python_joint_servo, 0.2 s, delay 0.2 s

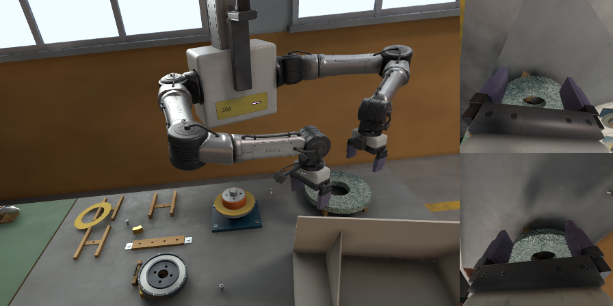R joints 85 11 -95 92 85 -84 -21, 492 39 77, 0 0 -100, -98 -21 0, 94. L joints 96 62 -108 121 87 -76 -23, 432 287 89, 0 -3 -100, 99 14 -1, 94. Torso joints 283. Base. Camera 1073 -371 627, -83 26 -49, 34 94 -9
right.servo_j([1.487, 0.196, -1.664, 1.604, 1.488, -1.464, -0.365])
right.gripper.move(0.094)
left.servo_j([1.680, 1.074, -1.886, 2.112, 1.521, -1.334, -0.395])
left.gripper.move(0.094)
torso.move(0.283)
base.move(0.000, 0.000, 0.000)

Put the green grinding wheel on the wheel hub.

right.servo_j([1.482, 0.197, -1.667, 1.603, 1.481, -1.459, -0.366])
left.servo_j([1.648, 1.021, -1.897, 2.085, 1.479, -1.328, -0.291])
